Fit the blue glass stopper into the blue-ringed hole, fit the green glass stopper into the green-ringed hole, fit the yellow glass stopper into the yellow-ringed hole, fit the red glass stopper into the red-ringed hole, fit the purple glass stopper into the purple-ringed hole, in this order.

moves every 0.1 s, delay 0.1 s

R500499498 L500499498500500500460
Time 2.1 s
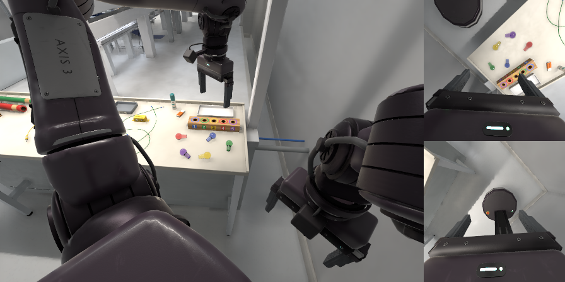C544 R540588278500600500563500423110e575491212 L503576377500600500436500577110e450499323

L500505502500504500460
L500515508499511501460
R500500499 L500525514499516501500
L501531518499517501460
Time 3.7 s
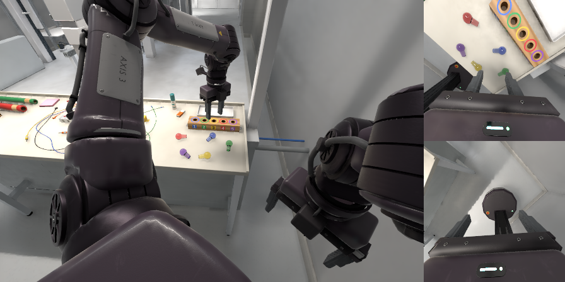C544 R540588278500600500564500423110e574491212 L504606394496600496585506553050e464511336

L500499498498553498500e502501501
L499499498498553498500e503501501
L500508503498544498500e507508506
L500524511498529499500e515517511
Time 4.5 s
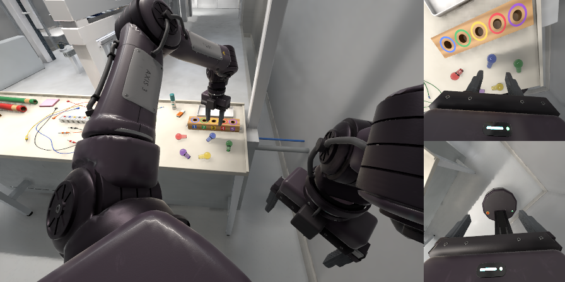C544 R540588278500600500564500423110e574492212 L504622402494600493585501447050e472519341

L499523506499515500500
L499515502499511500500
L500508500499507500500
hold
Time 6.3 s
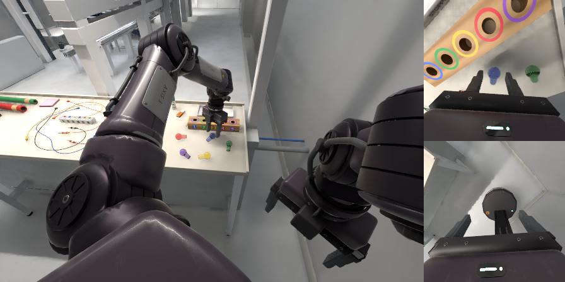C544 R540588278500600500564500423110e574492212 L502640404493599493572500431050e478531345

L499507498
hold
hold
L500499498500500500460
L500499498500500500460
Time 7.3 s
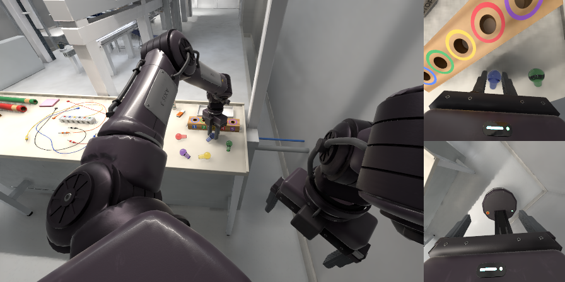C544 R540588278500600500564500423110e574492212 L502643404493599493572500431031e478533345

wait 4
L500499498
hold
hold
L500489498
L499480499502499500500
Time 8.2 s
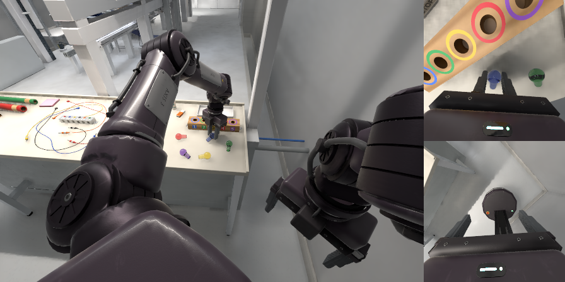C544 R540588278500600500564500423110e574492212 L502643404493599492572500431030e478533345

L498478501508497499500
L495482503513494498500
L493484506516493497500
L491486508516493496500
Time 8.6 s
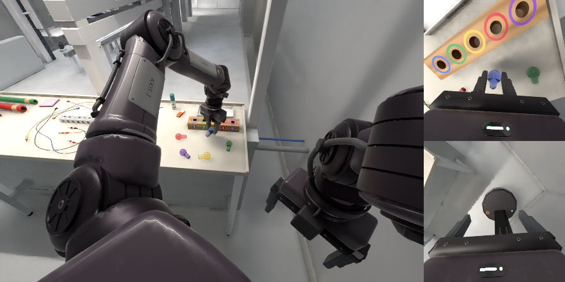C544 R540588278500600500564500423110e574492212 L501635406495600506576508436030e471526344

L490487509516493496500
L490488510517493496500e469498495
L490488510517494495500e469501495
L489488510516494494500
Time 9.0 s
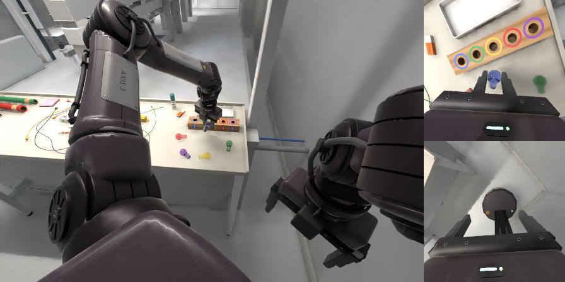C544 R540588278500600500564500423110e575492212 L497630410500595531584517448030e457522341

L489489510516494494500
L489490510516494494500
L489490511516494493500
L489490511516495493500
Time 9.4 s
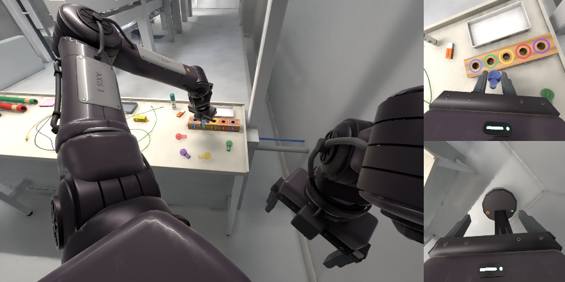C544 R540588278500600500564500423110e575492212 L492626416505584553590520460030e444523338

L488491510516495492500
L488492511516495492500
L488493511516496492500
L488494511515496491500
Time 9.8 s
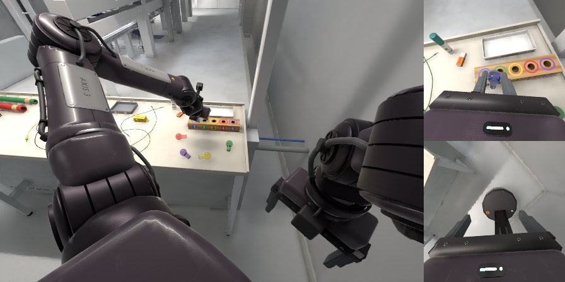C544 R540588278500600500564500423110e575492212 L487622422510568573595517472030e434526335

L488495512515496491500
L488497512516497491500
L490501509516497490500e500516506
L492504506515498490500
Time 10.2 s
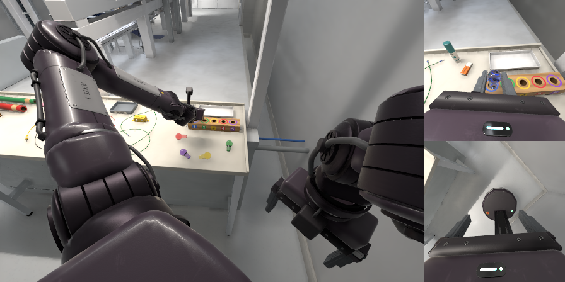C544 R540588278500600500564500423110e575492212 L482621427513548587598508480030e431528334

L495505503513499492500
L498503500510499494500
L500500498505499497500
L500498499
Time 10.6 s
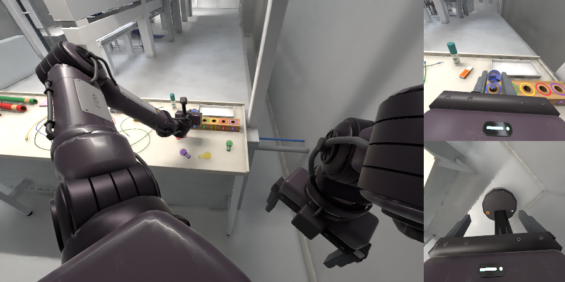C544 R540588278500600500564500423110e575491212 L480624429515531594599500484030e431537337

hold
hold
L501502498
L501505499501500499500
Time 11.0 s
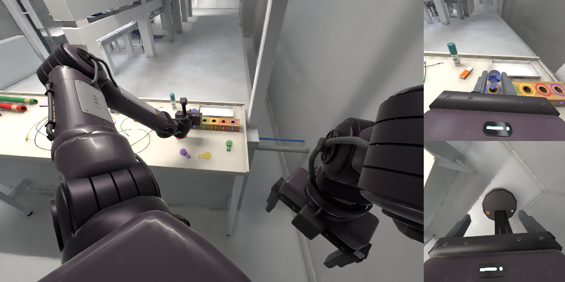C544 R540588278500600500564500423110e575492212 L480624429515531594599500484030e430538337

L500509499
L500511498
L500506498
hold
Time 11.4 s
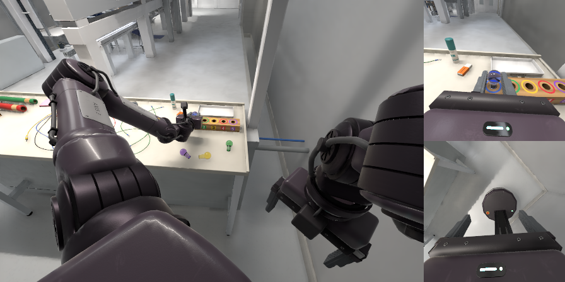C544 R540588278500600500564500423110e575492212 L481629429515530594599500484030e428545337

hold
hold
hold
L500503499
L500508499
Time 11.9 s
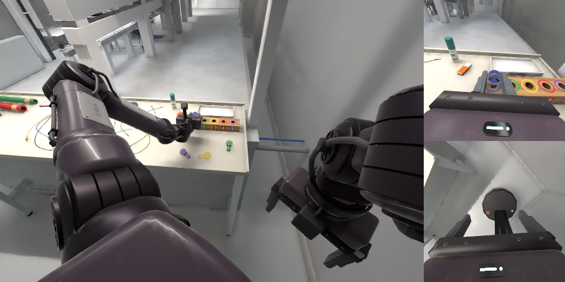C544 R540588278500600500564500423110e575492212 L481629429516530594599500484030e428546337

L499509498
L499507498
hold
hold
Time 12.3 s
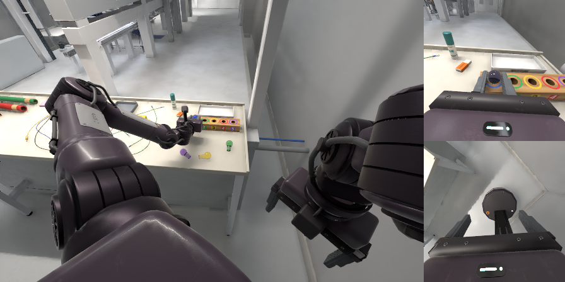C544 R540588278500600500564500423110e575492212 L481633429516530594599500484030e425553335

L500499499
hold
L500499499500500500515
L500499499500500500508
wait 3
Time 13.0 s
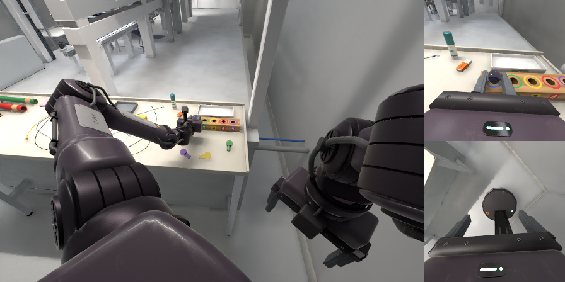C544 R540588278500600500564500423110e575492212 L481633429515530594599500484033e424554335

hold
L499498498
hold
hold
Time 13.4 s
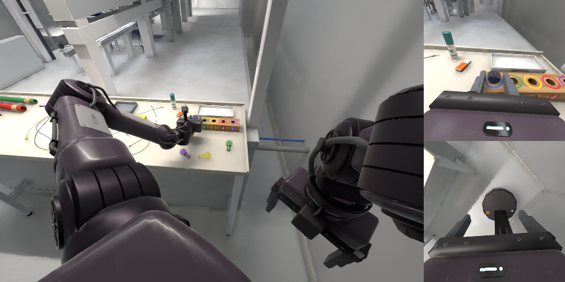C544 R540588278500600500564500423110e575492212 L481633429516530594599500484038e424554335

hold
L500485493e511471507
L501473487498501500500e521446509
L505473485492501501500
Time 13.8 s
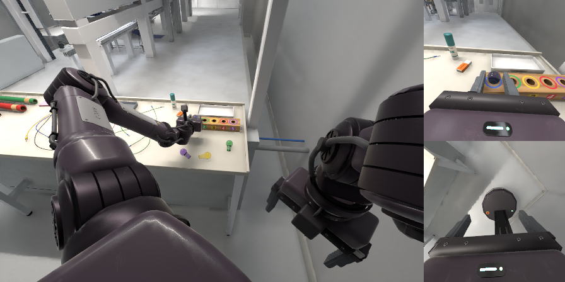C544 R540588278500600500564500423110e575491212 L481629427516530594599500483038e427549336

L509481483485501502512
L514487481482501502500
L518493480481500502500
L520496480481500502500
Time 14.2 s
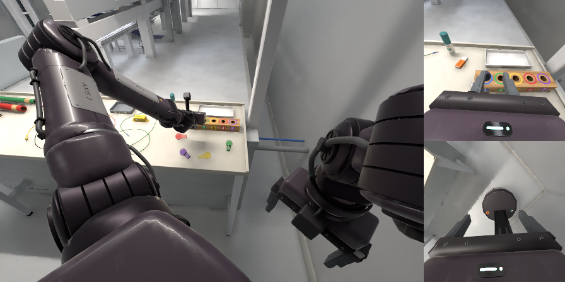C544 R540588278500600500564500423110e575492212 L486623420517551585598498482038e431528334

L522497480481501502500
L522499480481501503500
L522499480481501503500e505511508
L522500480481501502500e510509510
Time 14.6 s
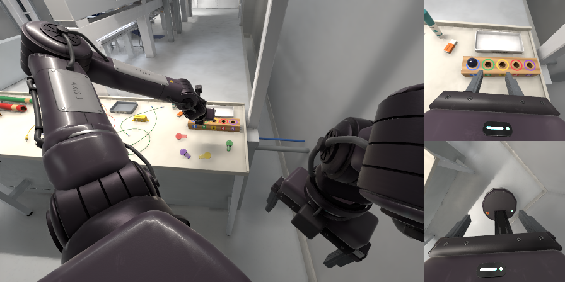C544 R540588278500600500564500423110e575492212 L496622412515573567598496481050e430528333

L521501480482501502500e518503512
L521502480482501502500
L522502480481501502500
L523503480481501503500
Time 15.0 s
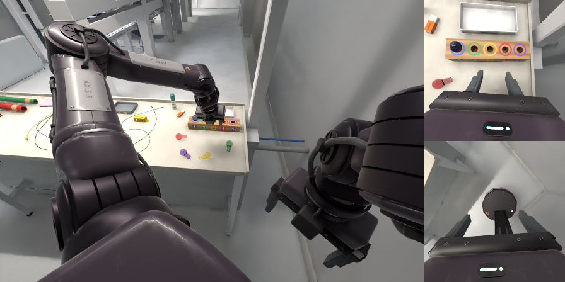C544 R540588278500600500564500423110e575492212 L505623404514589543598494481050e437529338

L523504480482501503500
L522506481482501502500
L520508482481501502500
L517510484481501502500
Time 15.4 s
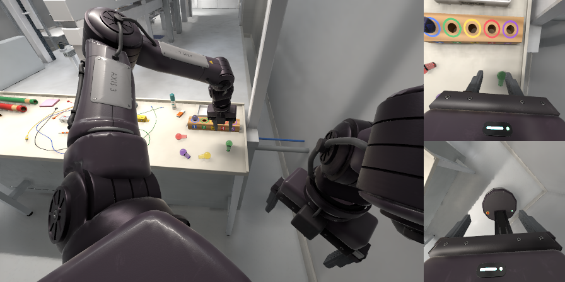C544 R540588278500600500564500423110e574492212 L515626396510598516598493482050e453524342

L514510487483501502500
L509509491486501501500
L504506494489501501500
L501503496494500501500
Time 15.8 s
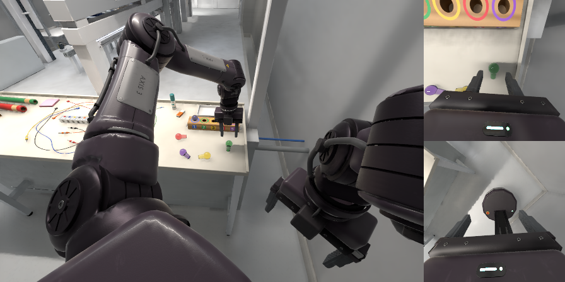C544 R540588278500600500564500423110e574492212 L520631391507599491598492482050e468527344

hold
hold
hold
L499499499
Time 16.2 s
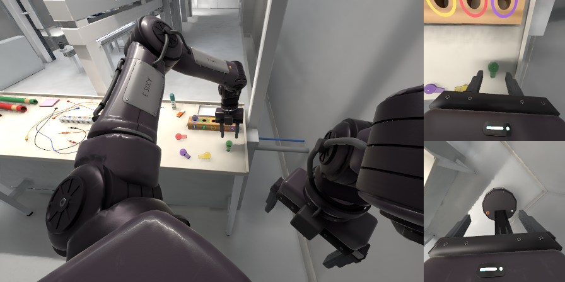C544 R540588278500600500564500423110e574492212 L521632391506599488598492483050e471528345

L499499500
L498500500
hold
hold
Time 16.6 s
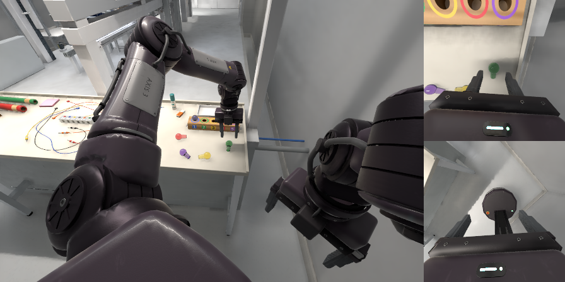C544 R540588278500600500564500423110e574492212 L520632391506599488598492483050e471528345

hold
L500510498
L501521497
L501523497500499499500
L501519498
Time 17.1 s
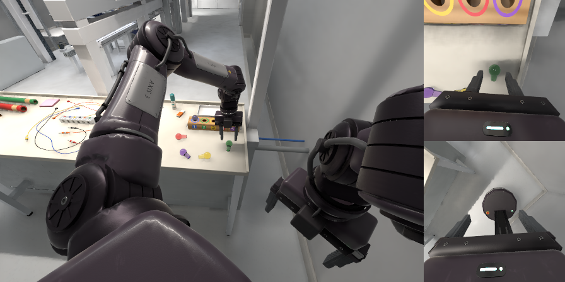C544 R540588278500600500564500423110e574492212 L520637391506599488598492483050e472531346

L500512498
L500506498
L500502498
hold
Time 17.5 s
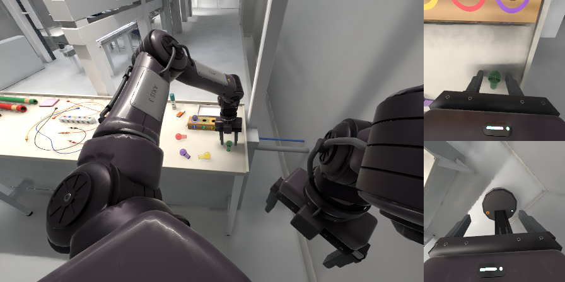C544 R540588278500600500564500423110e574492212 L521643391507599488598491484050e473534346

hold
L499499498500500500460
L499499498500500500460
L499499498501500500460
L500498498501500500460
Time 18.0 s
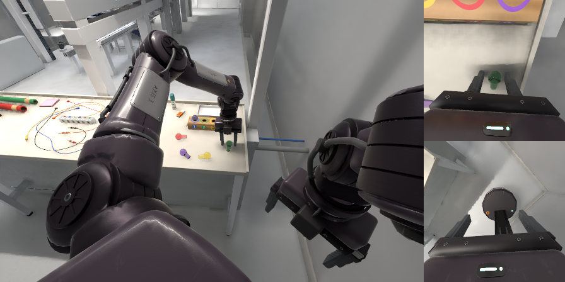C544 R540588278500600500564500423110e574492212 L521644391507599488598491484039e472534346

L500498499500500500468
hold
hold
hold
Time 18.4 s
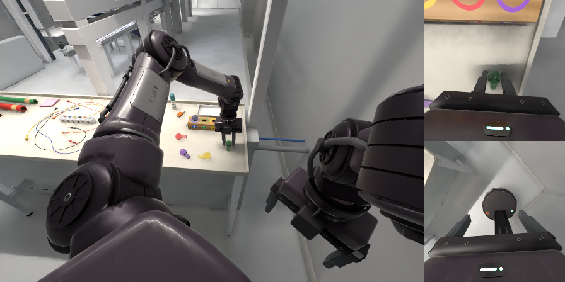C544 R540588278500600500564500423110e574492212 L521644391507599488598491484030e472534346

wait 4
L500498498
hold
L500498498
hold
hold
L500489498
L499480499502500500500
L497477503508499501500
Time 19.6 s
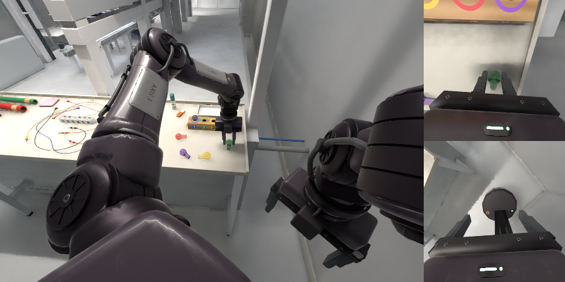C544 R540588278500600500564500423110e574492212 L521641390507599489598491484030e472533346

L493478507515497502500
L489481512518496502500
L486484515518496502500
L485485517518497502500e482496496
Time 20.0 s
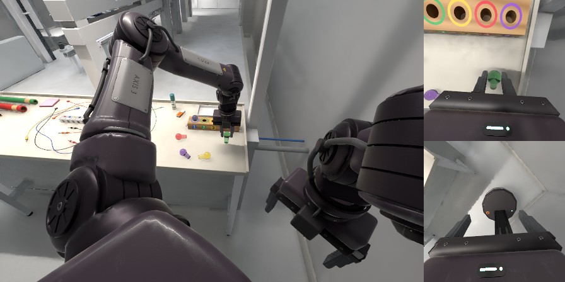C544 R540588278500600500564500423110e574492212 L517632395505599511599497487030e464526344

L485486518519497501500
L485488518519496501500
L484488518519496501500
L484488518519497501500
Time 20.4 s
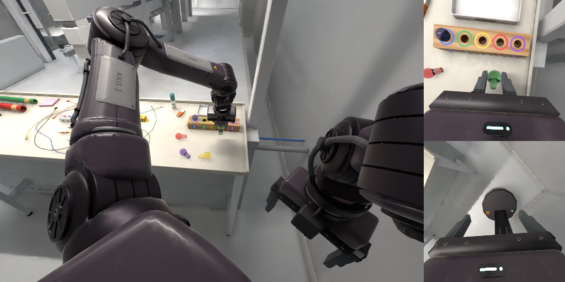C544 R540588278500600500564500423110e575491212 L511627404502592539600501492030e456524342

L484489518518497501500
L484491519518496501500
L483492519519497500500
L484492519519497500500
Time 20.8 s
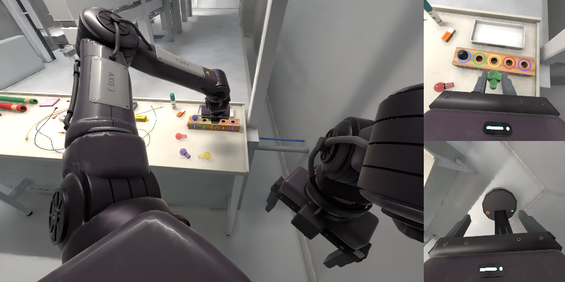C544 R540588278500600500564500423110e575491212 L504623413498578563600504498030e451524341

L483492519519497500500
L483495519519497500500
L483497518519498500500
L485500516519498500500
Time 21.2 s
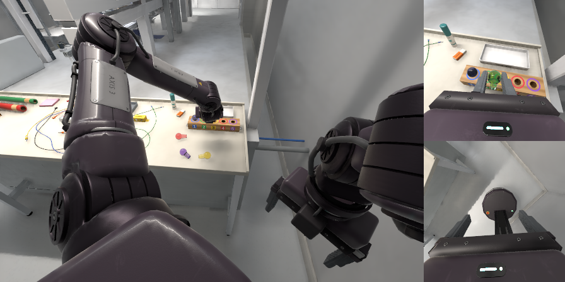C544 R540588278500600500564500423110e575491212 L497621422495556582600503503030e449526341

L488503513518498500500
L493505508515498500500
L497505502512499500500
L499502499507500500500
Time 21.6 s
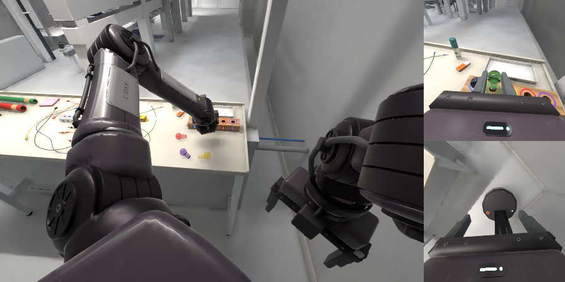C544 R540588278500600500564500423110e575491212 L492623427493535594600502507030e453531344

hold
hold
hold
L500502499
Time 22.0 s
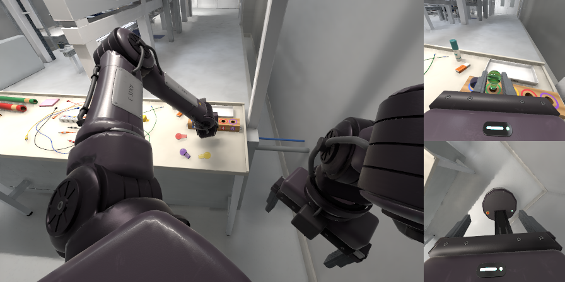C544 R540588278500600500564500423110e575491212 L492623428493531595600502507030e455533345

L500505500499500499500
L499507500
L499508499
L500510498
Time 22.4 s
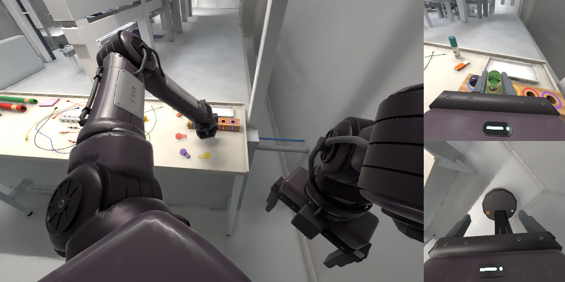C544 R540588278500600500564500423110e574491212 L492626428493532595600501507030e456534345

L500512498
L500511498
L499509499
L500505498
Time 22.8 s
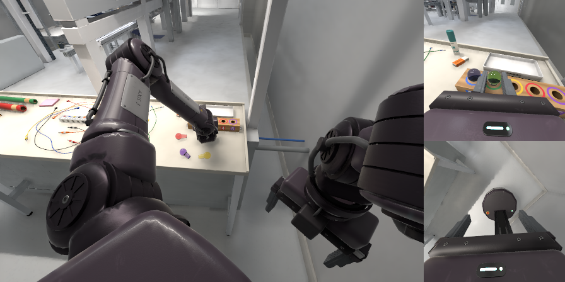C544 R540588278500600500564500423110e574491212 L492632428493532595600501507030e458538347

hold
hold
L500499498500500500515
L500499498500500500508
hold
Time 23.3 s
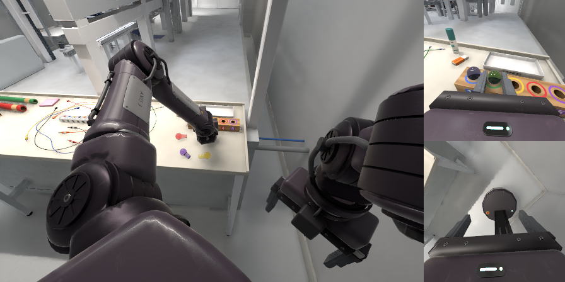C544 R540588278500600500564500423110e575491212 L492633428493531595600501507030e459539347

hold
hold
hold
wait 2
L500484493
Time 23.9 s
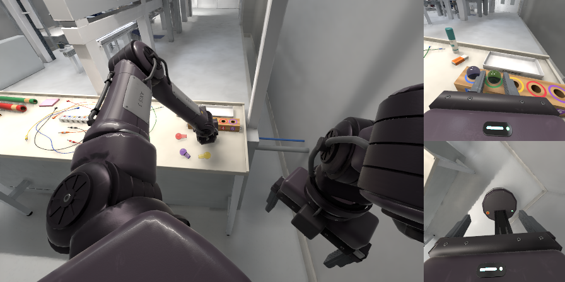C544 R540588278500600500564500423110e575491212 L492633428493532595600501507038e459539347

L500472487500499499500
L500476485496495495500e477493494
L501485484491492492512
L502491482490490490500
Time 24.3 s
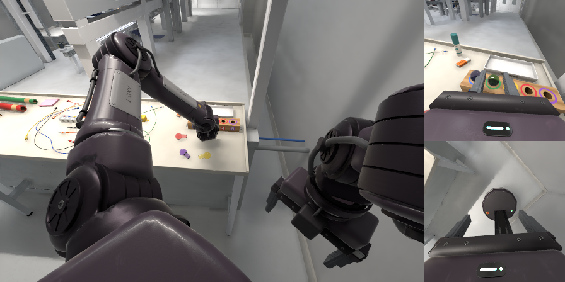C544 R540588278500600500564500423110e575491212 L492625424491534593599498510038e452535345

L502494480490488490500
L502495479491488490500e502506502
L503496478491487490500e515493503
L504497478491487491500e522487504
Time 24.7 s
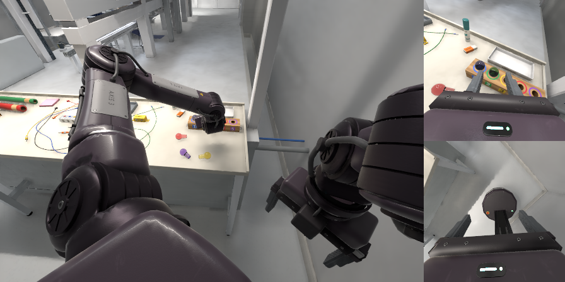C544 R540588278500600500564500423110e575491212 L493622416483550585595486527050e445540344

L503499477491487492500e525484503
L502499477491486492500e525481501
L502499477491485492500e523480499
L503500478492485492500e523481498
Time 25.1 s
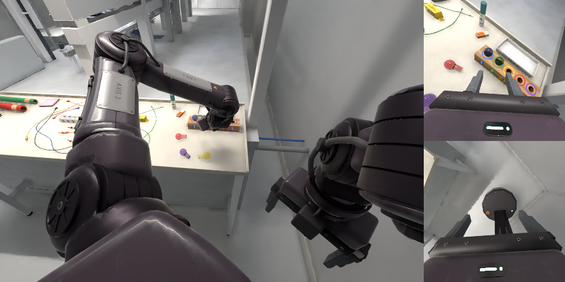C544 R540588278500600500564500423110e574491212 L495622406475564573585479548050e453533345

L503501478492485493500e523484498
L503501477492485494500e522484497
L503501477492485494500e521483495
L502502478492484494500e521485495
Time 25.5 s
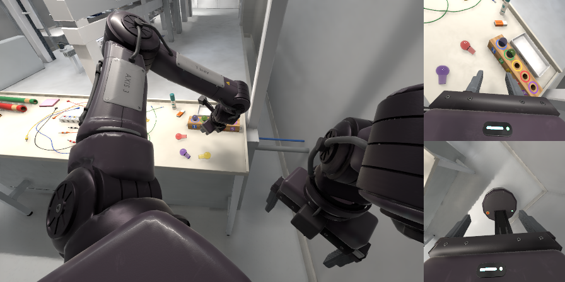C544 R540588278500600500564500423110e574491212 L496623397468575558569477568050e462525343

L502502478492484495500e516492497
L503502478493484496500e513497499
L502504478493484496500e514497498
L502504478493484497500e513499499
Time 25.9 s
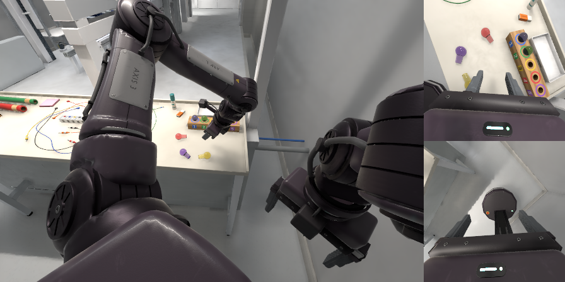C544 R540588278500600500564500423110e574492212 L497624388462584540548481585050e468521342

L502505478493484497500e509504502
L502507478493483498500e510505502
L501508480493483499500e514503500
L501509483494483499500e514505501
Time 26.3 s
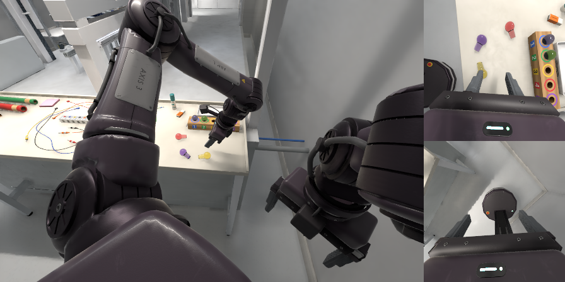C544 R540588278500600500564500423110e574491212 L498627378458589520524489596050e472521342

L500509487494484499500
L499508491495487500500
L498506495496490500500
L499502497498494500500
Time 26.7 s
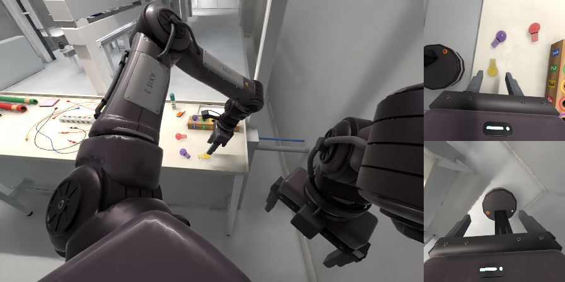C544 R540588278500600500564500423110e574491212 L498631373456590502501498600050e476524343

hold
hold
L499510498
L497521498500499500500
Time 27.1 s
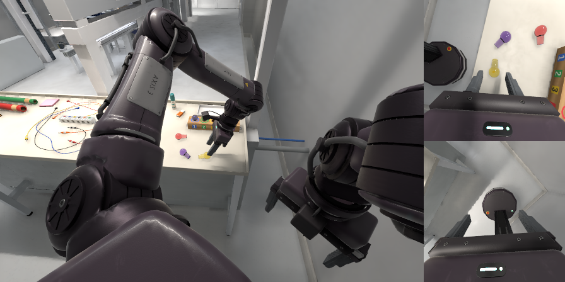C544 R540588278500600500564500423110e574491212 L498632372456590498495500600050e477525343

L496523498
L496519498500499500500
L497513498
L498507498
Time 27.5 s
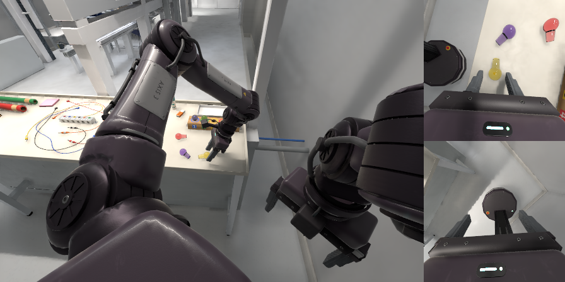C544 R540588278500600500564500423110e574491212 L496641372456590497494500600050e478530344

L499502498
hold
L500499499500500500460
L500499499500500500460
